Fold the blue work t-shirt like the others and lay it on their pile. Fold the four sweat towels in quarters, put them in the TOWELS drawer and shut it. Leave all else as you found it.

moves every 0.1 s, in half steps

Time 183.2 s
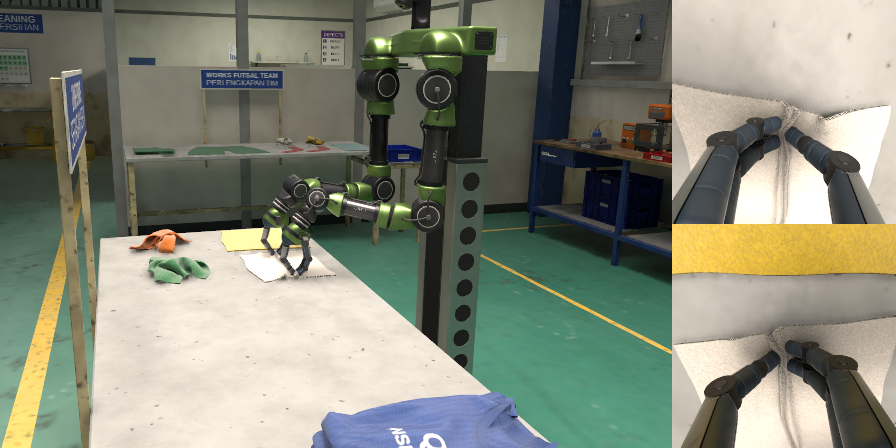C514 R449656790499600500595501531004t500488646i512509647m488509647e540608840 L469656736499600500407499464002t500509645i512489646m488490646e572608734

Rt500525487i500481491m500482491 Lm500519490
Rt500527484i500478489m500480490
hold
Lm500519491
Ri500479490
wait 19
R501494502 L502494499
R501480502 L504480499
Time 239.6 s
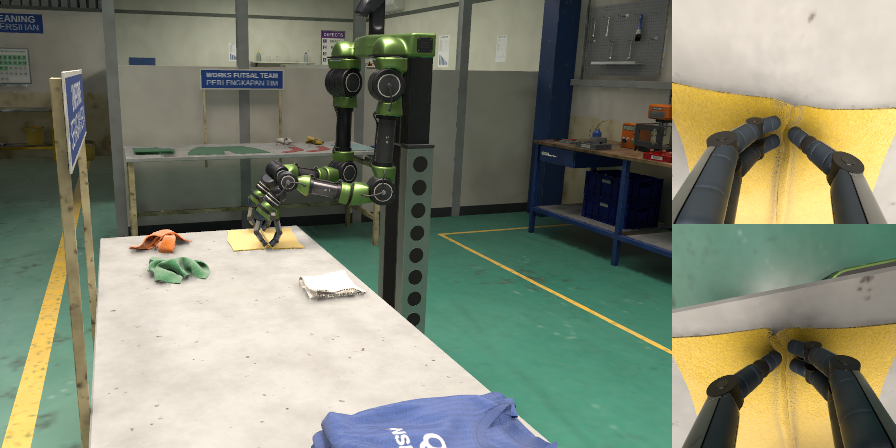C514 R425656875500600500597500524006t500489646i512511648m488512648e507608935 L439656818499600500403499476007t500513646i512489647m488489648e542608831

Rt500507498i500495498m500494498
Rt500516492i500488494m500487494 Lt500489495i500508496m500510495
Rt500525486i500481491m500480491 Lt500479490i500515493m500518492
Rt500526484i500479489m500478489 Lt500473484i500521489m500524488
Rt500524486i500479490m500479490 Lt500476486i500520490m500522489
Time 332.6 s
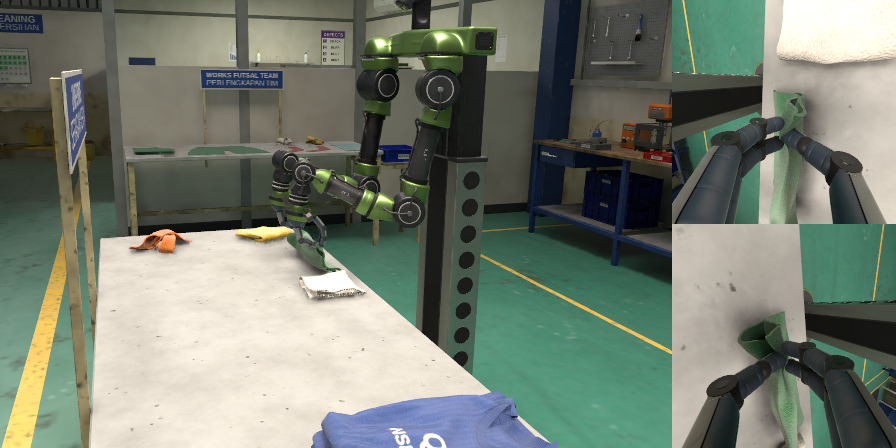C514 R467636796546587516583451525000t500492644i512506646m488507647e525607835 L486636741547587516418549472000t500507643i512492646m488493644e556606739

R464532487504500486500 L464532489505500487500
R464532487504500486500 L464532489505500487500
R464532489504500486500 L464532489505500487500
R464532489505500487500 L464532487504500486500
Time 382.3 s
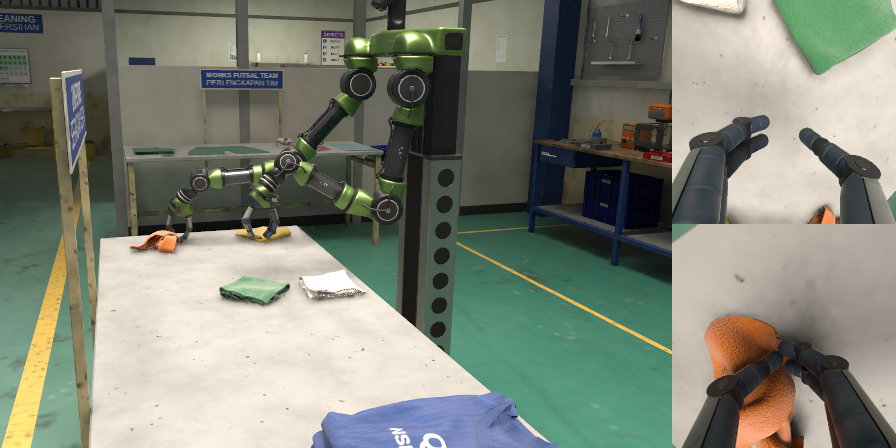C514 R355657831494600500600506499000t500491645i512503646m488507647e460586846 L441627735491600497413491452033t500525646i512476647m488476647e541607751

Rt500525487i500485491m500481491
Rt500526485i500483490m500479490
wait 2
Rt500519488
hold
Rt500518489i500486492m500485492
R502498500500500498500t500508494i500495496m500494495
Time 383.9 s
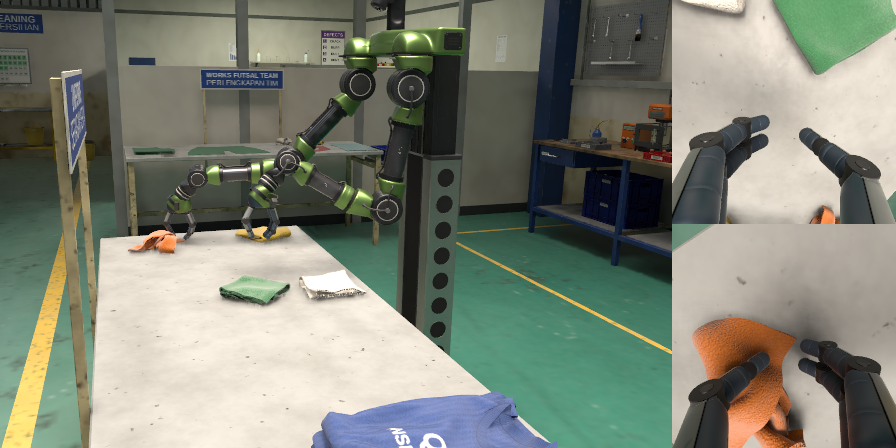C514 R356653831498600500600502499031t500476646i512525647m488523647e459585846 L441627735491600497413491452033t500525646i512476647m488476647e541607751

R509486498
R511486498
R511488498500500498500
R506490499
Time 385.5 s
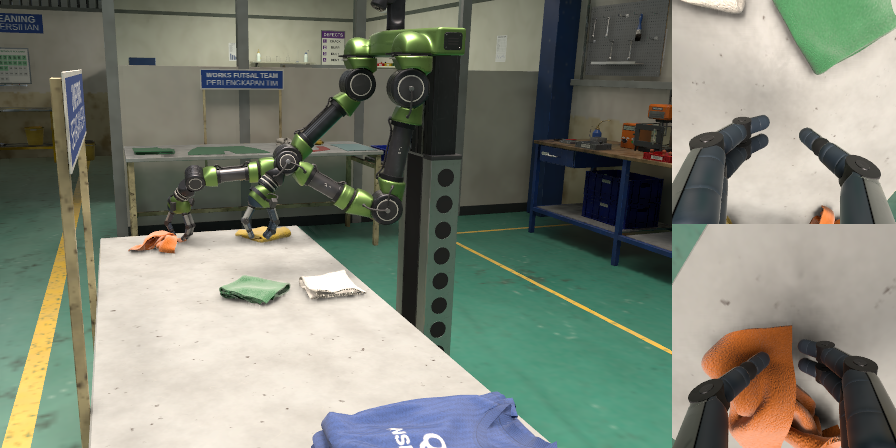C514 R355655832498600501593502463031t500476646i512523647m488523646e456582843 L441627735491600497413491452033t500525646i512476647m488476647e541607751

R502516500
R502514500
R502510500
hold
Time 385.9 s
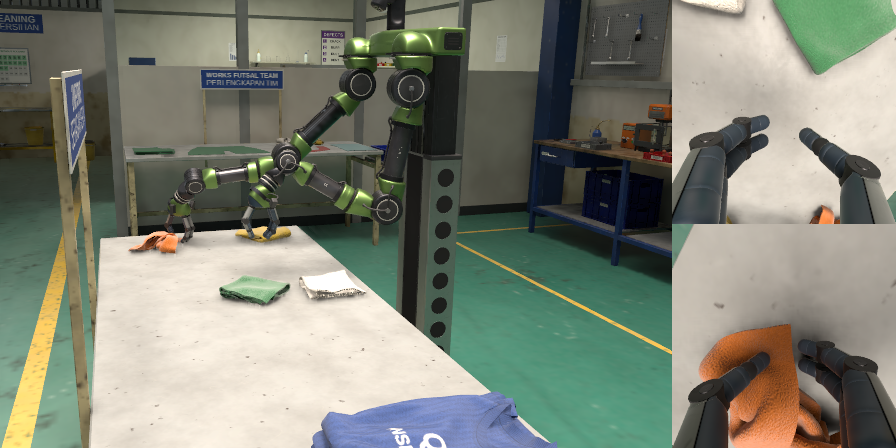C514 R355657832497600501592503461030t500476645i512523647m488523646e455581842 L441627735491600497413491452033t500525646i512476647m488476647e541607751

hold
R504504501500500498500
hold
hold
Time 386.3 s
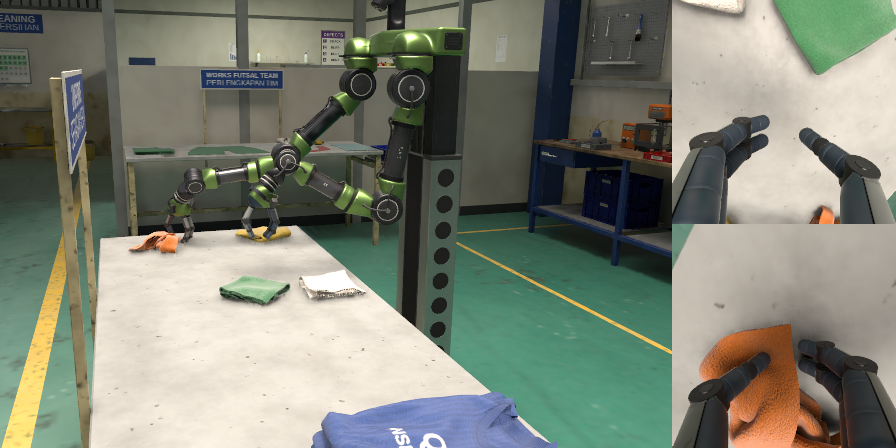C514 R354657832497600501592503461030t500477645i512523647m488523646e454580842 L441627735491600497413491452033t500525646i512476647m488476647e541607751

hold
R504504501t500504500i500495500m500495500
R501504502
R499504504i500495500
R499504504t500504500i500495500m500495500
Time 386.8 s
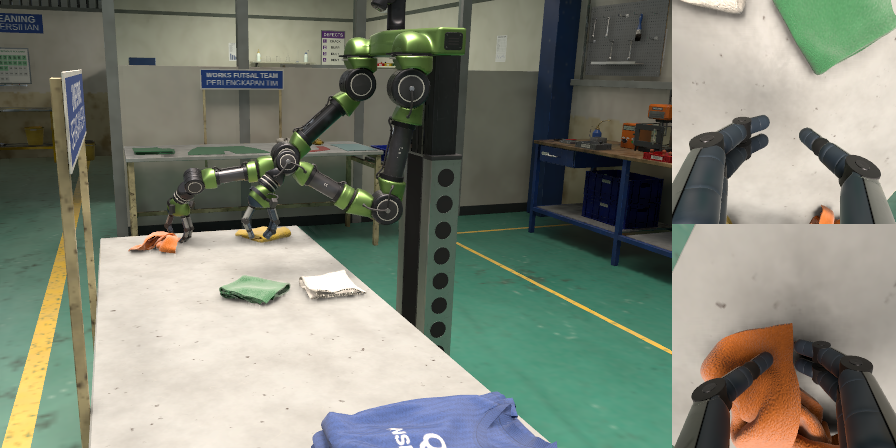C514 R354657832497600501592503461022t500480645i512519647m488519646e454579842 L441627735491600497413491452033t500525646i512476647m488476647e541607751

R499504504i500495500m500495500
R499504504t500503501i500495500m500495500
R499504504t500503501i500495500m500495500
R499504504t500503501i500495500m500495500
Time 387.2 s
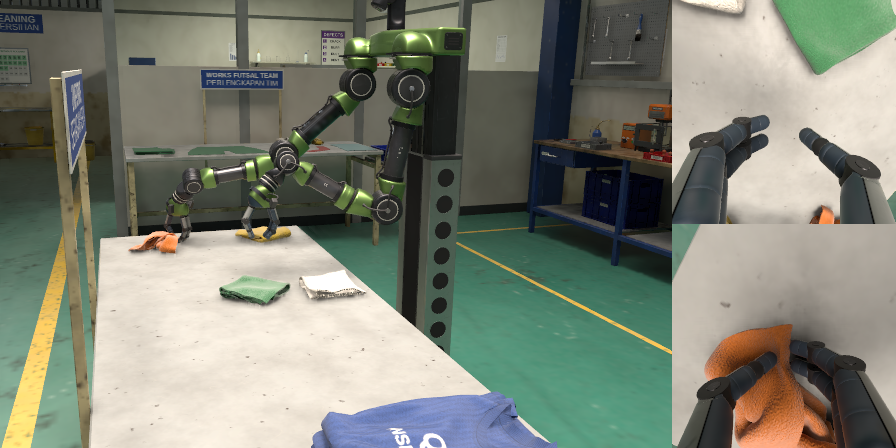C514 R353657833497600501592503461012t500485645i512514647m488513647e452578842 L441627735491600497413491452033t500525646i512476647m488476647e541607751

R499504504t500503501i500495500m500495500
R499506504t500504501i500495500m500495500
Rt500504501i500495500m500495500
Rt500504501i500494500m500495500
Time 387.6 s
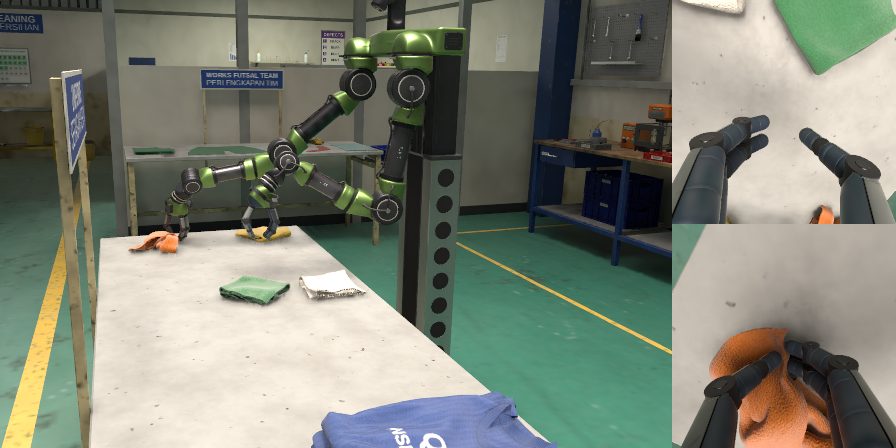C514 R352657833497600501592503461003t500489645i512510647m488509647e451576842 L441627735491600497413491452033t500525646i512476647m488476647e541607751

R506506501t500499500i500494499m500494499
Rt500499500i500493499m500493499
Ri500492499m500492499
Rt500502500i500497499m500497499
Rt500512495i500490495m500490495
Rt500522489i500483490m500483490
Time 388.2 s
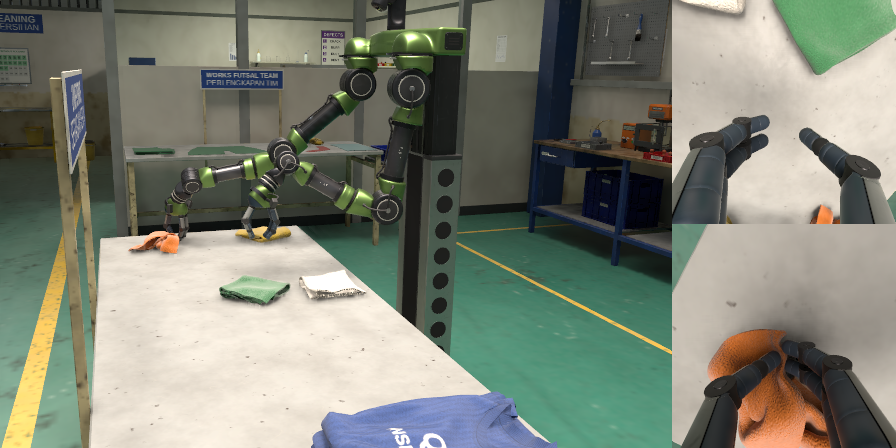C514 R351657833497600501592503461001t500488646i512506648m488506648e451576842 L442627735491600497413491452033t500525646i512476647m488476647e541607751

Rt500528484i500477487m500477487
Rt500527485i500478488
Rm500478488
R510502500
R516498500500496500500
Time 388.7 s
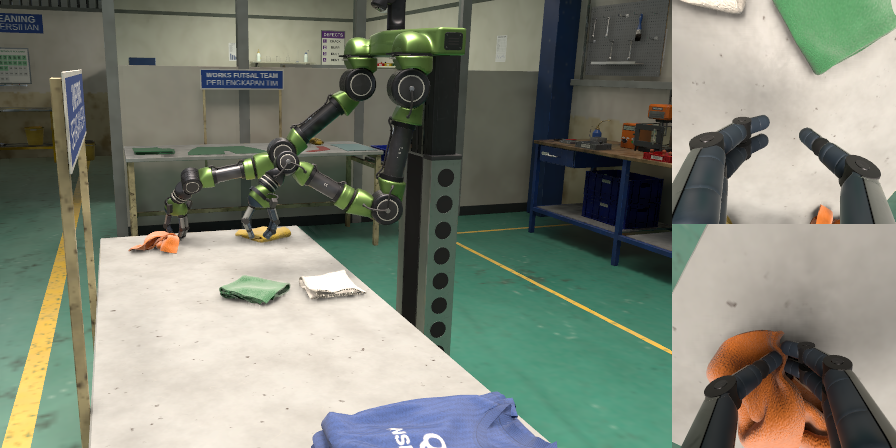C514 R352657833497600501592503461000t500489645i512506647m488506647e451576842 L441627735491600497413491452033t500525646i512476647m488476647e541607751

R522492501500494500500
R527486500501492502500
R531482499501492502500
R536482496501492504500
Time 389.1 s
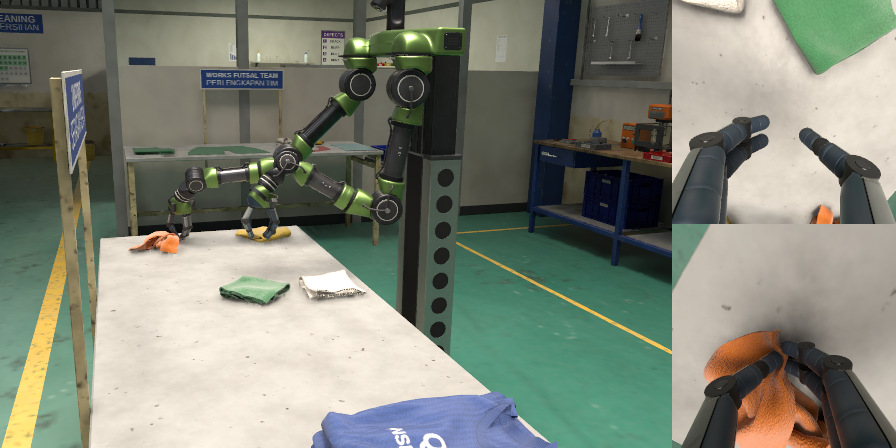C514 R355655833496600501593504464000t500490645i512506647m488506647e457583843 L441627735491600497413491452033t500525646i512476647m488476647e541607751

R538484495499490504500
R543490494500490502500
R547494493500492500500
R554498490500492500500
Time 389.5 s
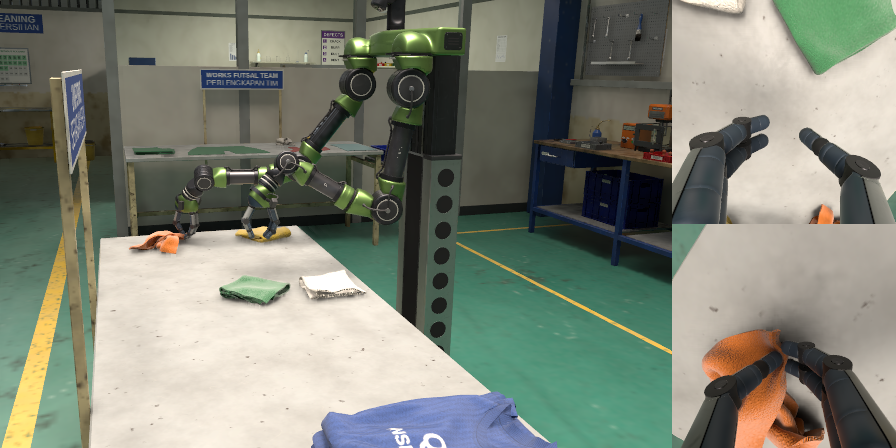C514 R362653832494600501595506469000t500490645i512506647m488506647e466590845 L441627735491600497413491452033t500525646i512476647m488476647e541607751

R559498487500490500500
R566498483500490502500
R567496479500490502500
R570498475500490500500
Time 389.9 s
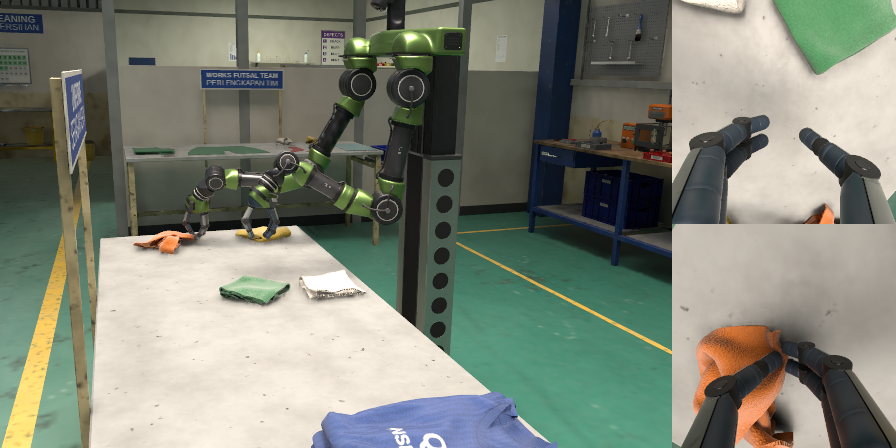C514 R372653829493600500597507475000t500490645i512506647m488505647e477597846 L441627735491600497413491452033t500525646i512476647m488476647e541607751

R566498474500488500500
R564500472500488500500
R561500469500490500500
R559500467500490500500
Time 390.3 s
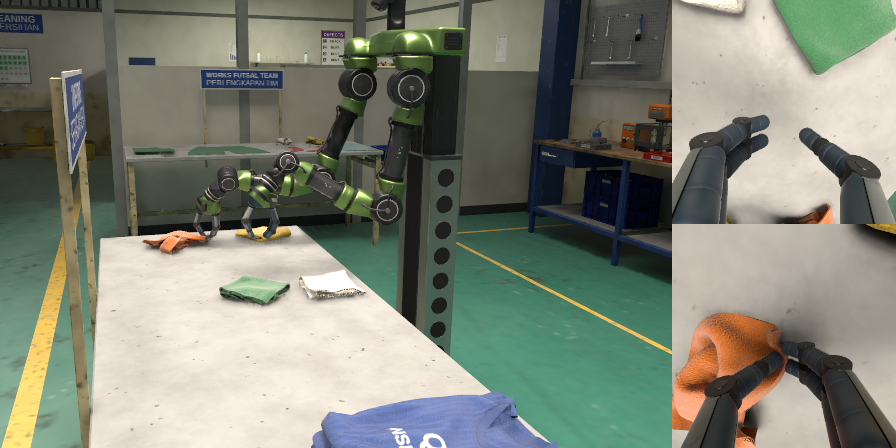C514 R383653825493600500598507481000t500490645i512506647m488505647e487602846 L441627735491600497413491452033t500525646i512476647m488476647e541607751

R558498462500490500500
R557498460500490500500
R556498456500490500500
R554500453500490500500
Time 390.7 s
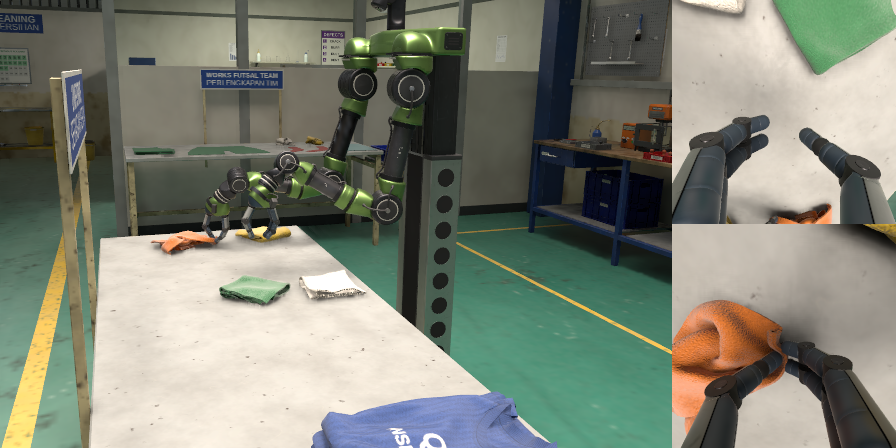C514 R393653818493600500599507487000t500490645i512506647m488505647e495604847 L441627735491600497413491452033t500525646i512476647m488476647e541607751

R554500453500490500500
R554500455500492500500
R555498458499492498500
R555498458499490498500
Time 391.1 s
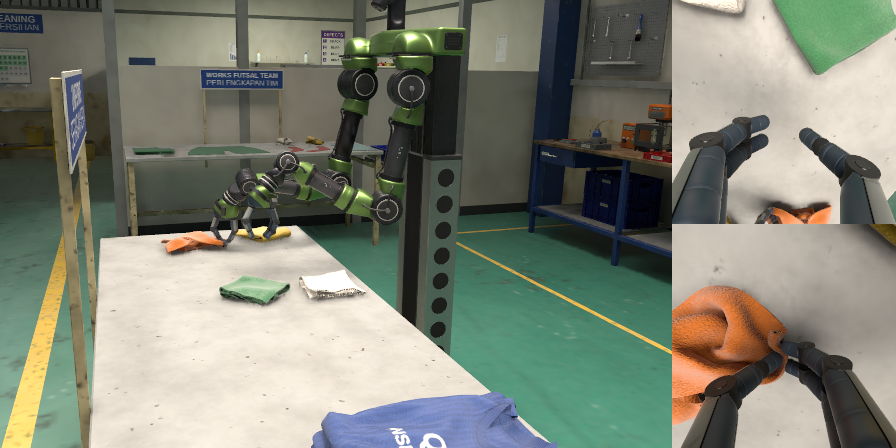C514 R402653810493600500599507492000t500490645i512506647m488505647e501606847 L441627735491600497413491452033t500525646i512476647m488476647e541607751

R557498460498490500500
R557500466500490500500
R558498471500492500500
R559500475500492500500
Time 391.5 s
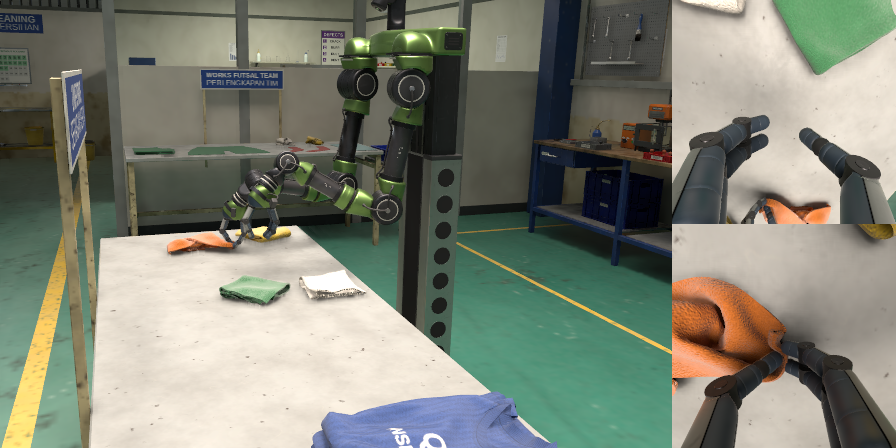C514 R411653803493600499600507498000t500490645i512506647m488505647e506607848 L441627735491600497413491452033t500525646i512476647m488476647e541607751

R561498475500492500500
R562500480500492500500
R564500480500492500500
R566500483498492500500
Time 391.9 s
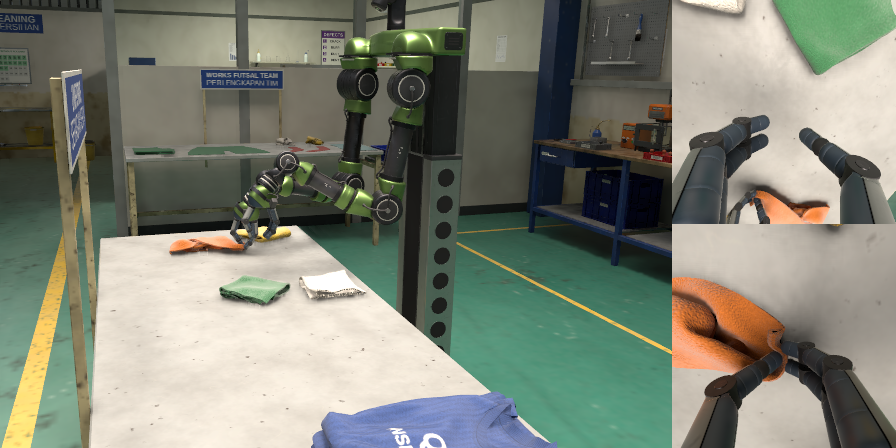C514 R422653799493600499600508503000t500490645i512506647m488505647e513608851 L441627735491600497413491452033t500525646i512476647m488476647e541607751

R565498485499492498500
R564498489500494498500
R560500490500494500500
R557500493500494500500
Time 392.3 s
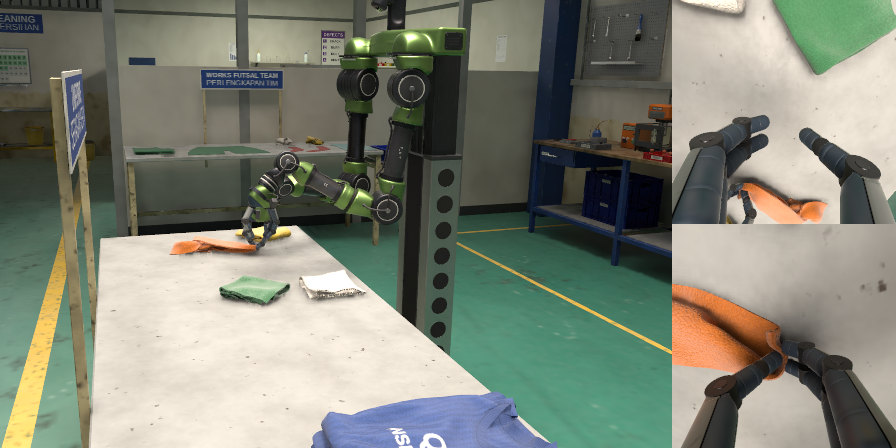C514 R433653797493600498600507507000t500490645i512506647m488505647e519608855 L441627735491600497413491452033t500525646i512476647m488476647e541607751

R553500494500494500500
R548498495
R544500496500496500500
R539500499499496498500
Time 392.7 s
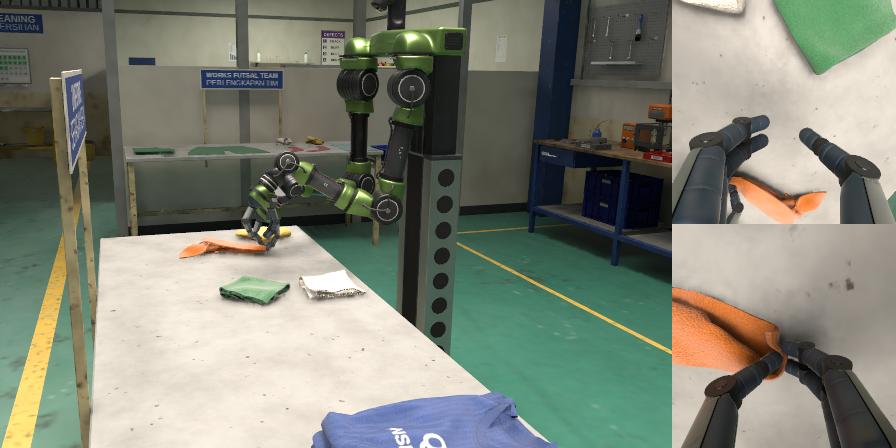C514 R441653796493600498599507509000t500490645i512506647m488505647e523608859 L441627735491600497413491452033t500525646i512476647m488476647e541607751

R535500500499496498500
R529498499499496498500
R523498499
R513498499500498500500
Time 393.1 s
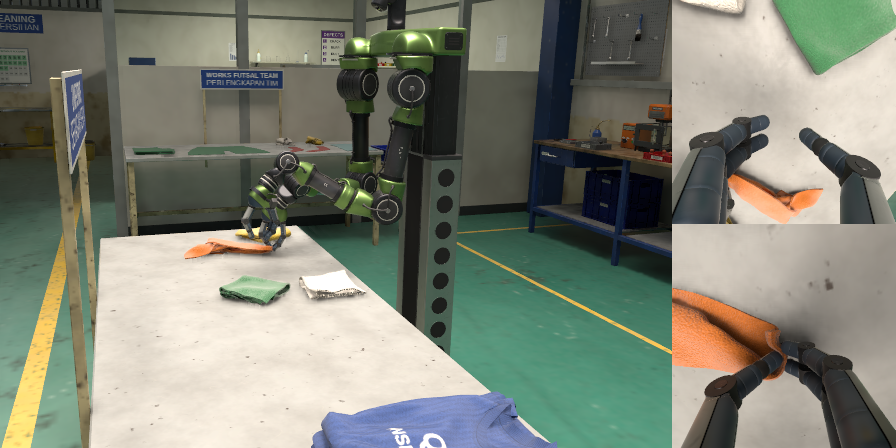C514 R446653796494600497599506511000t500490645i512506647m488505647e525608862 L441627735491600497413491452033t500525646i512476647m488476647e541607751

hold
hold
R498490501500500502500
R492480500499500504500
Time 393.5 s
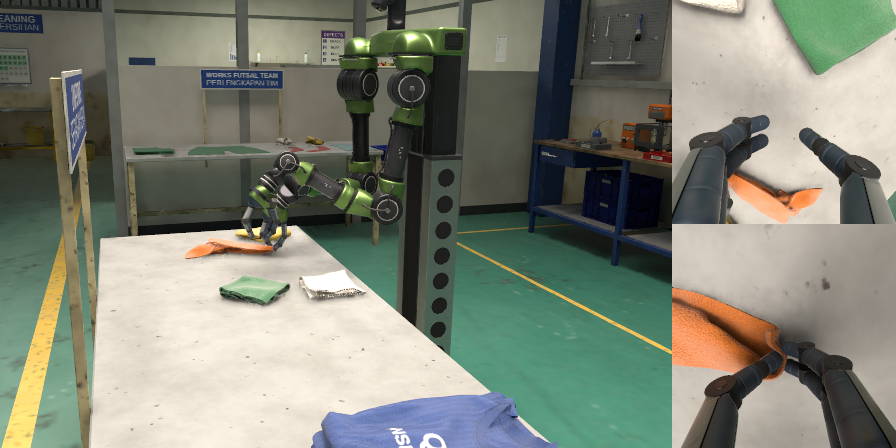C514 R446653795494600498599507512000t500490645i512506647m488505647e525608862 L441627735491600497413491452033t500525646i512476647m488476647e541607751

R486470499499500506500
R482462496499500506500
R479454495498500508500
R475444494496500507500
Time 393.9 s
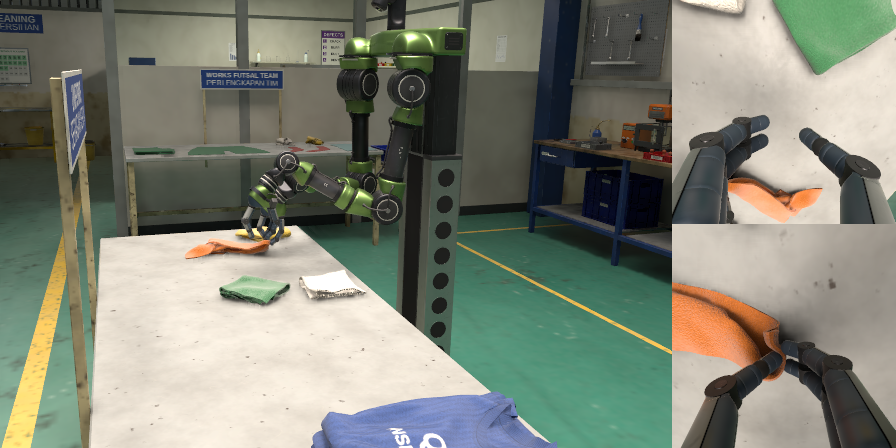C514 R443647795490599497599510512000t500490645i512506647m488505647e524608861 L441627735491600497413491452033t500525646i512476647m488476647e541607751

R473436494496500509500
R469430493496500509500
R467424492497500512500
R463418489497500512500
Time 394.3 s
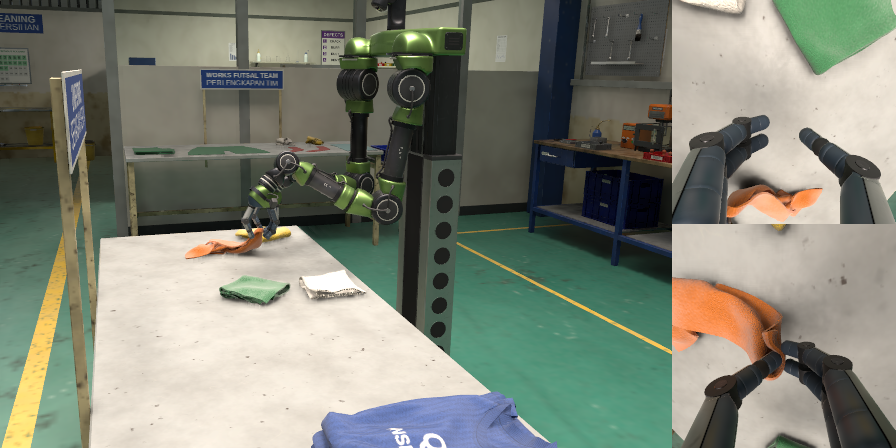C514 R438635794485599494598516511000t500490645i512506647m488505647e521608858 L441627735491600497413491452033t500525646i512476647m488476647e541607751

R465416490497500514500
R464414487495500513500
R466414488494500515500
R464414487493500519500
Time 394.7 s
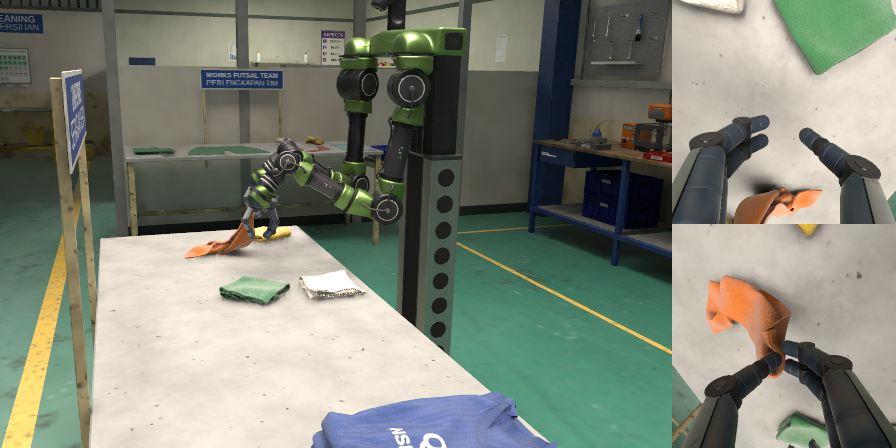C514 R431621791477597492597524511000t500490645i512506647m488505647e516608853 L441627735491600497413491452033t500525646i512476647m488476647e541607751

R462412487493500521500
R462412487493500523500
R461410484493500523500
R462412485493500523500
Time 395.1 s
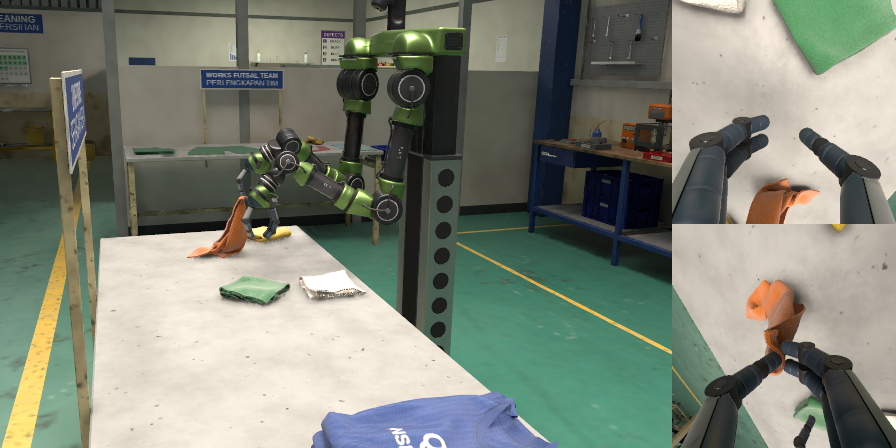C514 R424606789465593488593536510000t500490645i512506647m488505647e511607848 L441627735491600497413491452033t500525646i512476647m488476647e541607751

R464410485493500523500
R466410486493500523500
R472410487493500523500
R478410487493500523500
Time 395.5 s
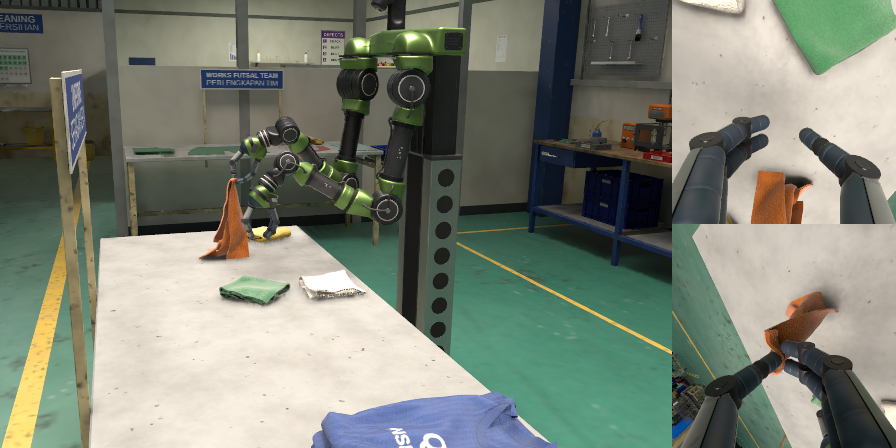C514 R417590786453587484587549508000t500490645i512506647m488505647e506606843 L441627735491600497413491452033t500525646i512476647m488476647e541607751

R484410488492500525500
R490410489492500527500
R495410488490500526500
R499414487490500526500
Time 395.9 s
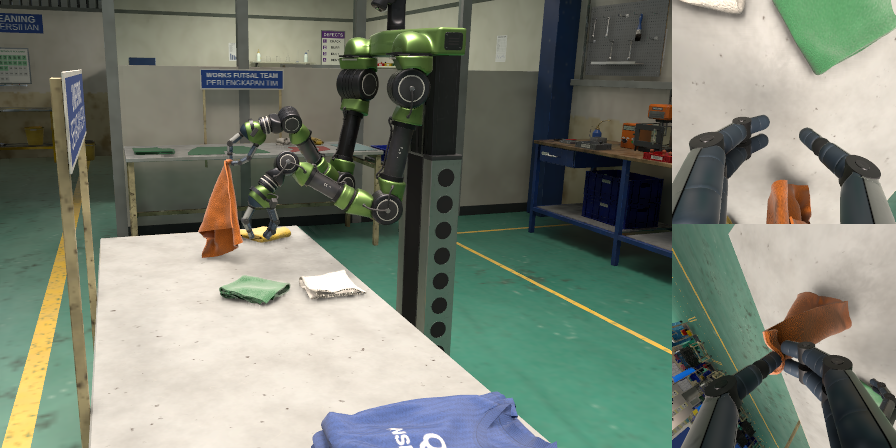C514 R414575784441578480579561505000t500490645i512505647m488505647e503605838 L441627735491600497413491452033t500525646i512476647m488476647e541607751

R501420486490500524500
R502428484493500523500
R503438486493500521500
R505446489493500519500
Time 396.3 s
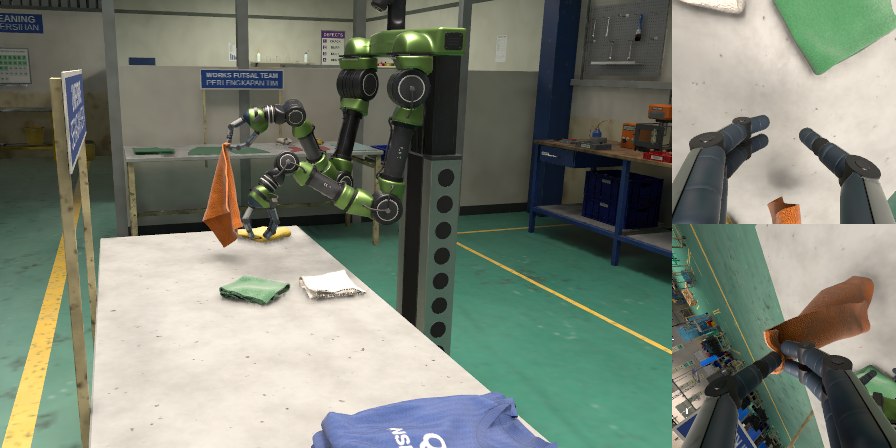C514 R414562781431568476570572502000t500490645i512505647m488505647e501604835 L441627735491600497413491452033t500525646i512476647m488476647e541607751

R504454491494500515500
R506462491495500511500
R503474495498500508500
hold
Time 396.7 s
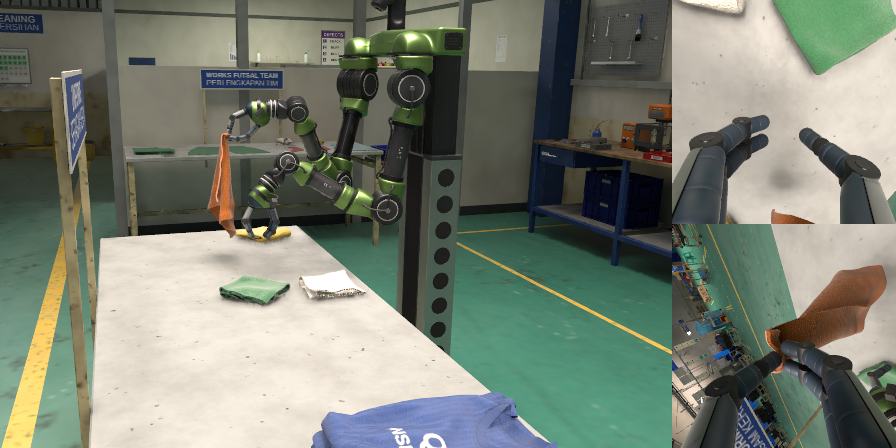C514 R414555779426562475564577500000t500490645i512505647m488505646e500603833 L441627735491600497413491452033t500525646i512476647m488476647e541607751

hold
hold
hold
R503500503
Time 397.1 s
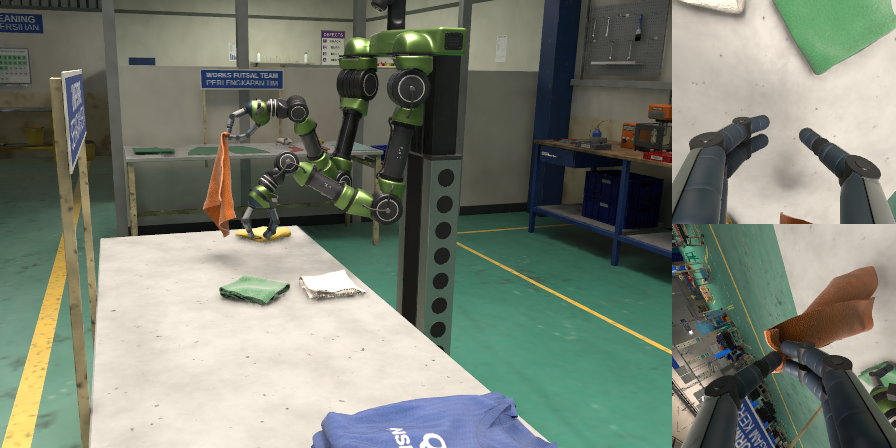C514 R414554779425562475564577500000t500490645i512505647m488505646e500603832 L441627735491600497413491452033t500525646i512476647m488476647e541607751

hold
hold
hold
hold
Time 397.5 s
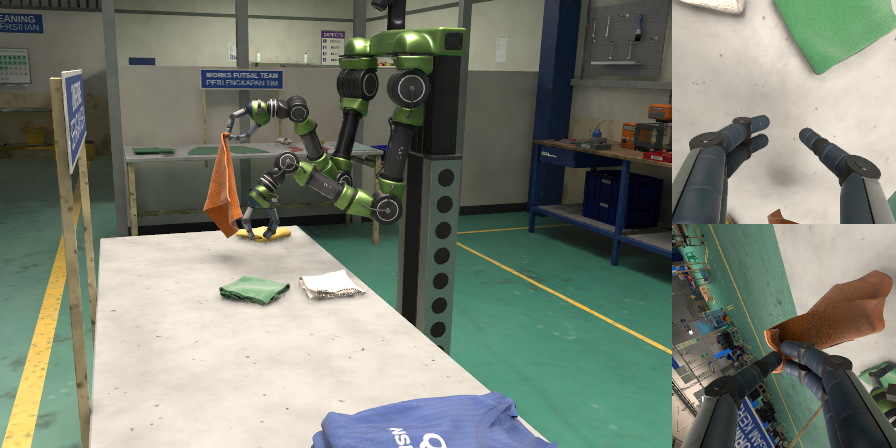C514 R414555779425562475564577500000t500490645i512505647m488505646e500603833 L441627735491600497413491452033t500525646i512476647m488476647e541607751

hold
hold
hold
hold
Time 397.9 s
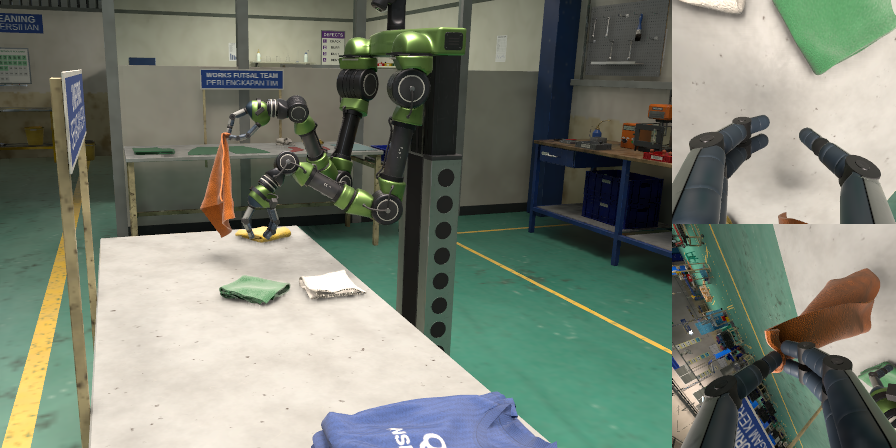C514 R414555779425562475564577500000t500490645i512505647m488505646e500603833 L441627735491600497413491452033t500525646i512476647m488476647e541607751

hold
hold
hold
hold
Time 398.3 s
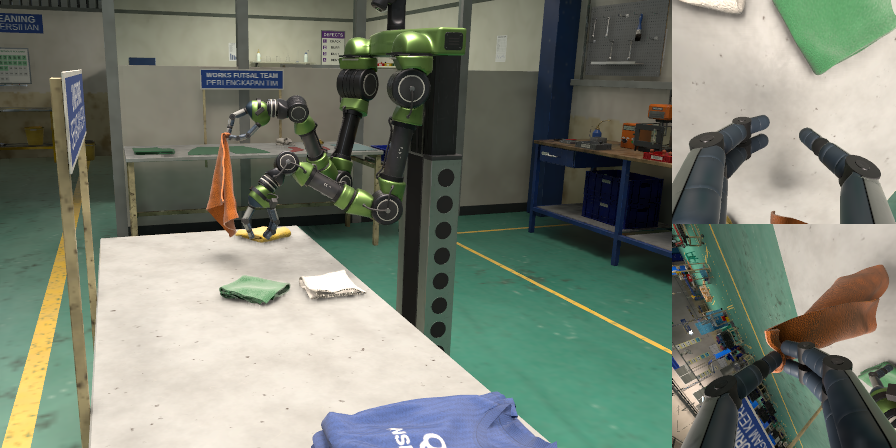C514 R414555779425562475564577500000t500490645i512505647m488505646e500603833 L441627735491600497413491452033t500525646i512476647m488476647e541607751

hold
hold
hold
hold
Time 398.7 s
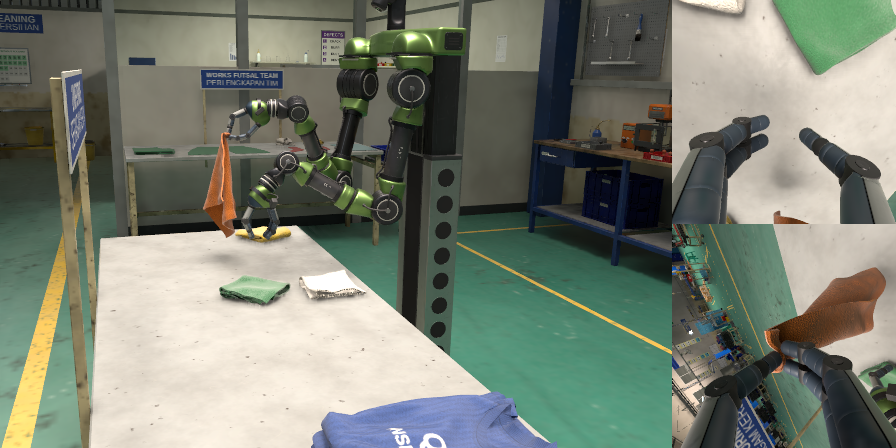C514 R414555779425562475564577500000t500490645i512505647m488505646e500603833 L441627735491600497413491452033t500525646i512476647m488476647e541607751

hold
hold
hold
hold
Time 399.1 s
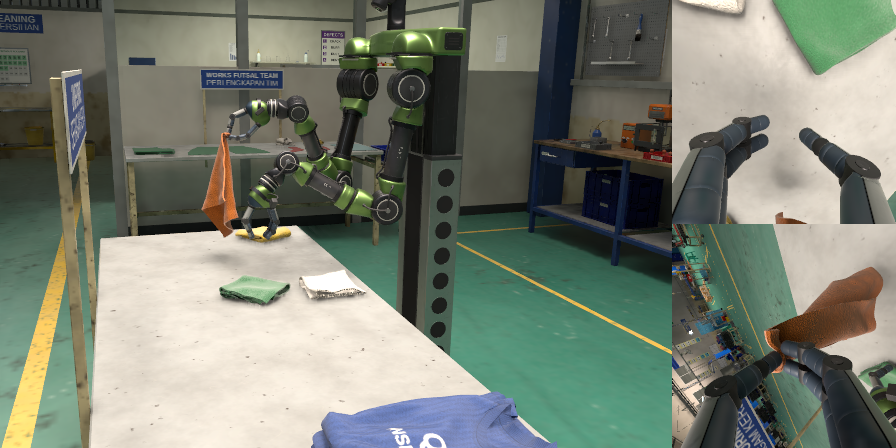C514 R414555779425562475564577500000t500490645i512505647m488505646e500603833 L441627735491600497413491452033t500525646i512476647m488476647e541607751

hold
hold
hold
hold
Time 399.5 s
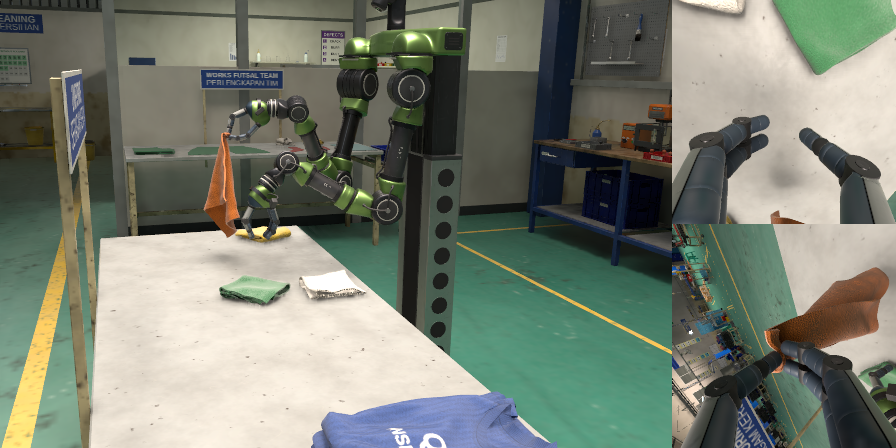C514 R414555779425562475564577500000t500490645i512505647m488505646e500603833 L441627735491600497413491452033t500525646i512476647m488476647e541607751

hold
hold
hold
hold
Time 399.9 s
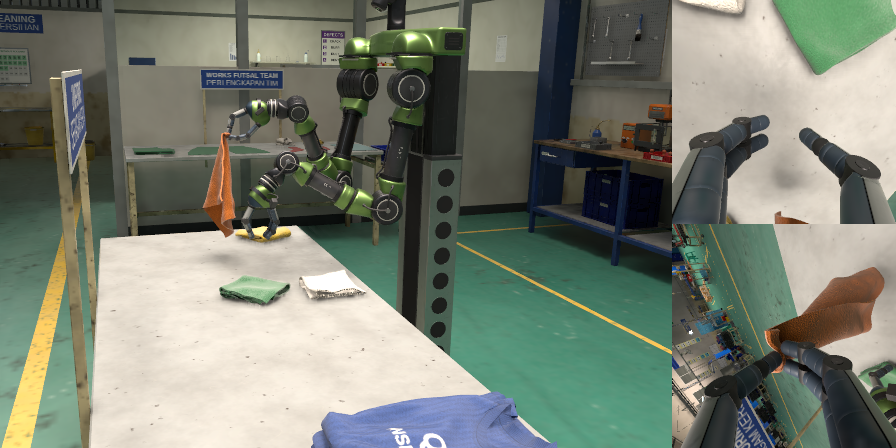C514 R414555779425562475564577500000t500490645i512505647m488505646e500603833 L441627735491600497413491452033t500525646i512476647m488476647e541607751

hold
hold
hold
hold
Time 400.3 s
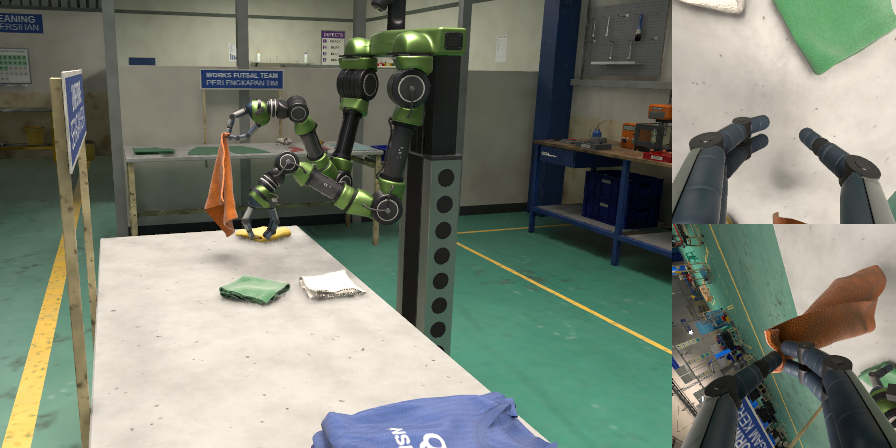C514 R414555779425562475564577500000t500490645i512505647m488505646e500603833 L441627735491600497413491452033t500525646i512476647m488476647e541607751

hold
hold
hold
hold
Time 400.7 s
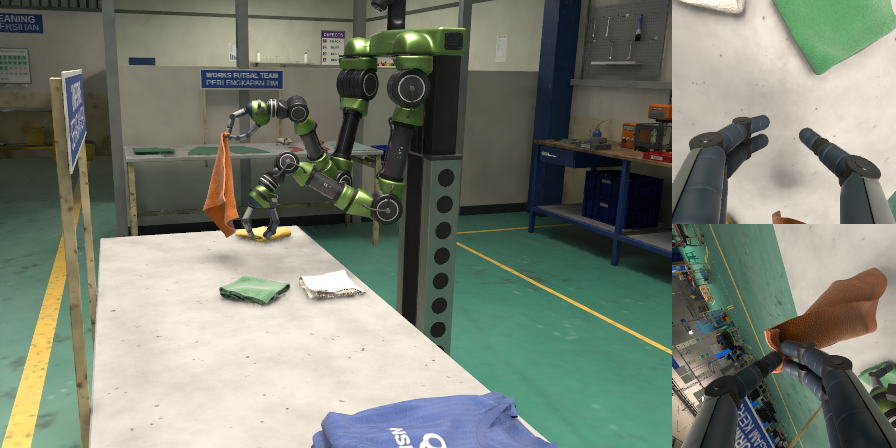C514 R414555779425562475564577500000t500490645i512505647m488505646e500603833 L441627735491600497413491452033t500525646i512476647m488476647e541607751

hold
hold
hold
hold
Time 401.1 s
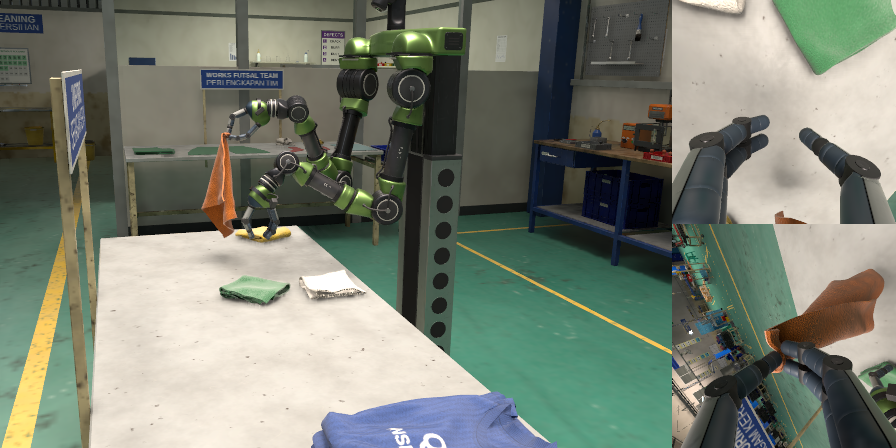C514 R414555779425562475564577500000t500490645i512505647m488505646e500603833 L441627735491600497413491452033t500525646i512476647m488476647e541607751

hold
hold
hold
hold
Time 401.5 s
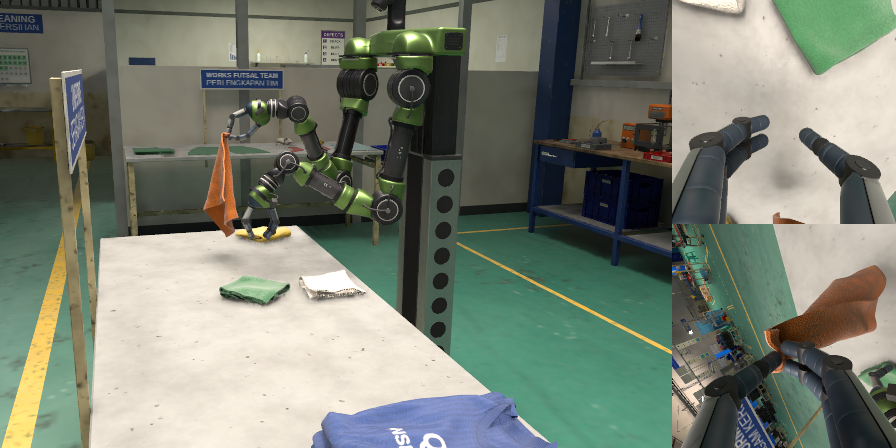C514 R414555779425562475564577500000t500490645i512505647m488505646e500603833 L441627735491600497413491452033t500525646i512476647m488476647e541607751

hold
hold
hold
hold
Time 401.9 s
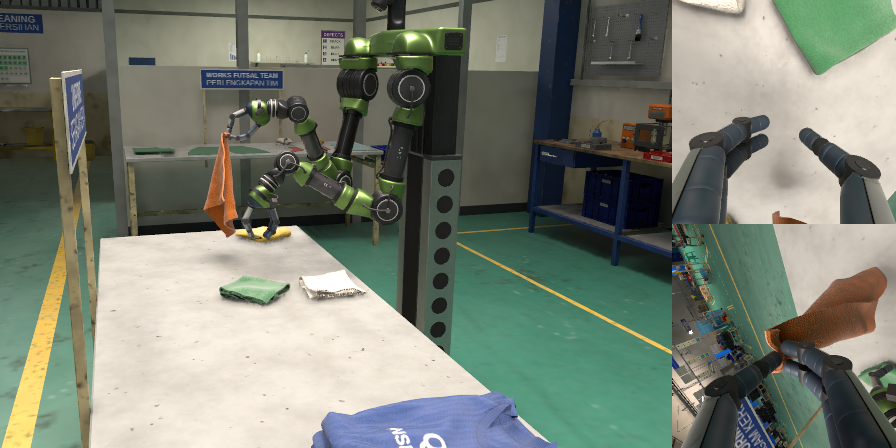C514 R414555779425562475564577500000t500490645i512505647m488505646e500603833 L441627735491600497413491452033t500525646i512476647m488476647e541607751

hold
hold
hold
hold
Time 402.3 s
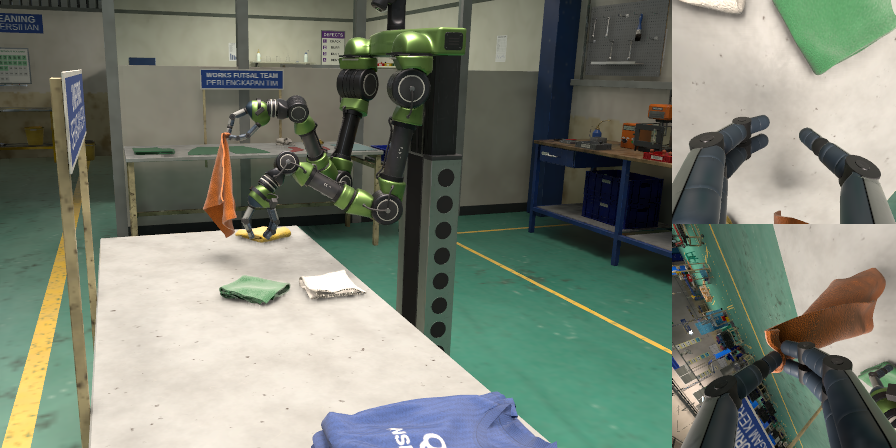C514 R414555779425562475564577500000t500490645i512505647m488505646e500603833 L441627735491600497413491452033t500525646i512476647m488476647e541607751

hold
hold
hold
hold
